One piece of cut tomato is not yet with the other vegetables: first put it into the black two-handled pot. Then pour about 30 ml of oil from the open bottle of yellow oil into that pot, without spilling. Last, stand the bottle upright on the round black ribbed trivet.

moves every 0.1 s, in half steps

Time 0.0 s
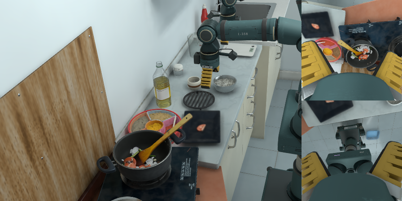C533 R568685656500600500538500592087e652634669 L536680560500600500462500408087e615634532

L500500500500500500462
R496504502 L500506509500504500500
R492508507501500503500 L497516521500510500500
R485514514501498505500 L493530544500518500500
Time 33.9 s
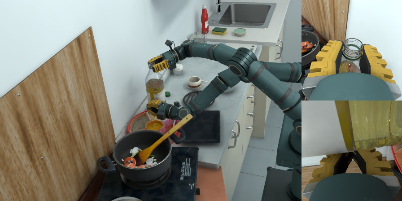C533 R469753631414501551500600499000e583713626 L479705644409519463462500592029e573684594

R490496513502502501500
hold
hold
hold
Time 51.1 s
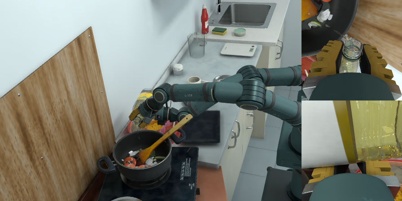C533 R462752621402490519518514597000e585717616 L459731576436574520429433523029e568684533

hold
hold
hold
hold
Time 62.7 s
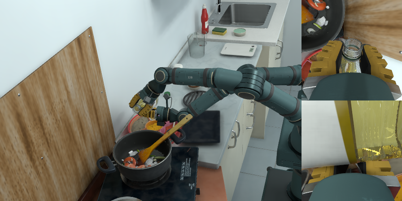C533 R462752620403491523517541590000e584717618 L460719583433574499433439542029e569679545

R502496504471504506500 L508462539471504506500
R506498506468504507500 L508464546469504506500
R505496507467504509500 L507466552468504507500
R506498510466506508500 L510470556467504509500
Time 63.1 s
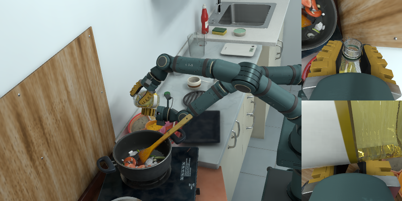C533 R463752622404491528517562577000e584716619 L462712593429569485437447557029e568678555

R506498510466506508500 L512470560467504509500
R507496511465508510500 L514470563466506508500e494506554
R508496514466508511500 L517474567466508511500e497506554
R507498516465508510500 L518478570466508511500e502508557
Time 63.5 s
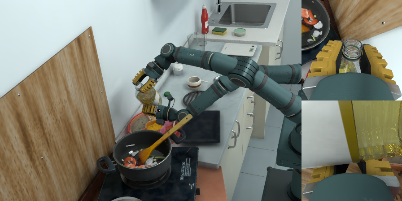C533 R464752624407493535516580558000e584716622 L465706606424559473443460572029e568679566

R508498518466508511500 L521482572466506511500e503510559
R509498517466508511500 L522484570468506512500
R509500517469508510500 L524490567468508512500
R509500517469508510500 L525492565470508513500
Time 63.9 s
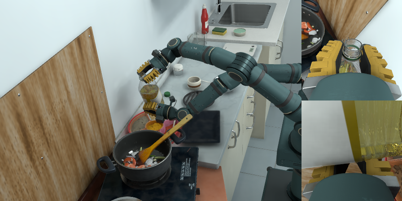C533 R466751627409496542512593535000e583714624 L469704621418545464450475583029e569681579

R508500518471508511500 L525494565471508511500
R509500517473508510500 L525498560473508510500
R508502514476508509500 L527500554476508509500
R508500514478508510500 L525502549478508510500
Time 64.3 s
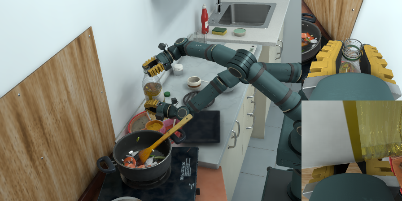C533 R467752631412498548506599515000e583714626 L474704634413531462457489590029e571682588

R506500513481506510500 L524502543481506510500
R504500509484504507500 L520502537484506507500
R502500504488504505500 L516502528488504505500
R501500498491504504500 L511500518493502505500
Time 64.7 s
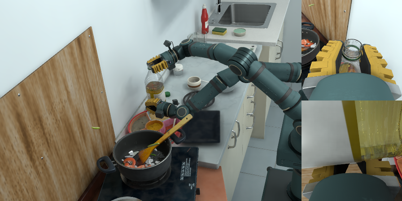C533 R468752633414500552501600503000e583714628 L478705642410521462461498592029e573684594

R499500495 L507500511495502504500
R498500496497500501500 L505498507
hold
hold
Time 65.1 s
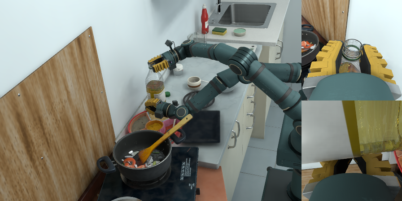C533 R468752632415500552500600500000e583714628 L479705644409519463462500592029e573684595

hold
hold
hold
R501500498
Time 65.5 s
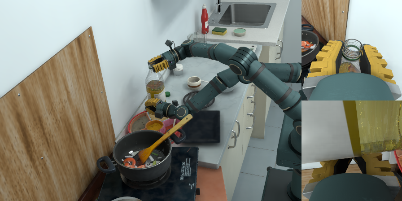C533 R468752632415500552500600500000e583714628 L479705644409519463462500592029e573684595

hold
hold
hold
hold
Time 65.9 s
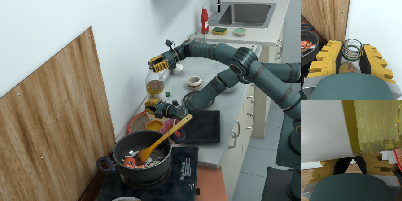C533 R468752632415500552500600500000e583715627 L479705644409519463462500592029e573684595

hold
hold
hold
hold
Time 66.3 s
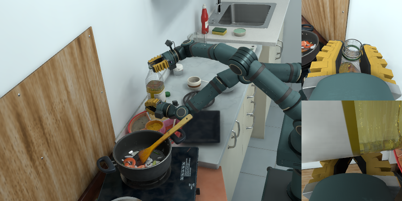C533 R468752632415500552500600500000e583715627 L479705644409519463462500592029e573684595

hold
hold
hold
hold
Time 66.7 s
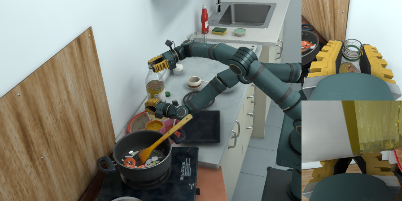C533 R468752632415500552500600500000e583715627 L479705644409519463462500592029e573684595

hold
hold
hold
hold
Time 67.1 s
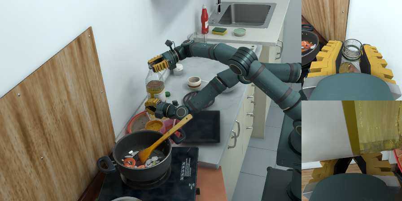C533 R468752632415500552500600500000e583715627 L479705644409519463462500592029e573684595

hold
hold
hold
hold
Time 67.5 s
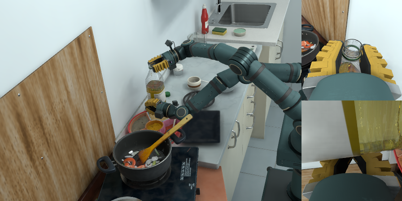C533 R468752632415500552500600500000e583715627 L479705644409519463462500592029e573684595

hold
hold
hold
hold
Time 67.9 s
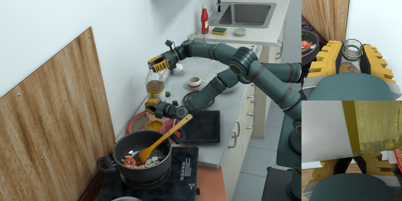C533 R468752632415500552500600500000e583715627 L479705644409519463462500592029e573684595

hold
hold
hold
hold
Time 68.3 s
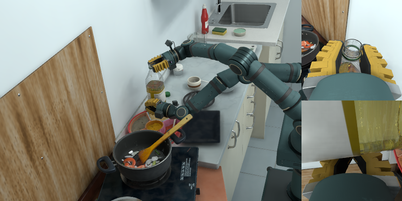C533 R468752632415500552500600500000e583715627 L479705644409519463462500592029e573684595

hold
hold
hold
hold
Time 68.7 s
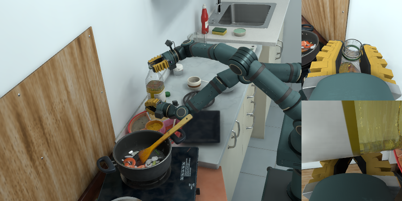C533 R468752632415500552500600500000e583715627 L479705644409519463462500592029e573684595

hold
hold
hold
hold
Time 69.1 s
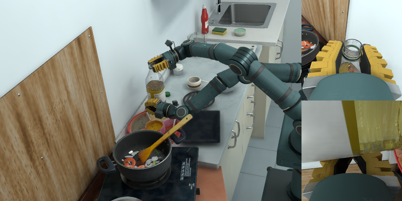C533 R468752632415500552500600500000e583715627 L479705644409519463462500592029e573684595

hold
hold
hold
hold
